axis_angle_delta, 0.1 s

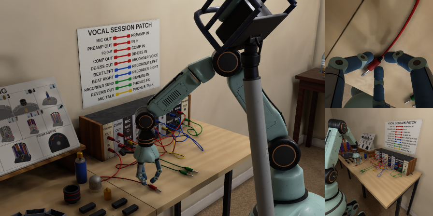R 339 300 36, 0 -1 -100, 19 -98 1, 22, tips 0 -19 147, 16 9 146, -16 9 147. Base. Camera -597 1187 782, 65 -68 -33, -72 -69 0

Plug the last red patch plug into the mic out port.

position: -1.2 -0.7 -0.7; rotation: 0.82 -0.02 0.58 0.9; gripper: 2.2; thumb: 0.0 0.1 0.0; index: 0.0 0.0 0.0; middle: 0.1 0.0 0.0
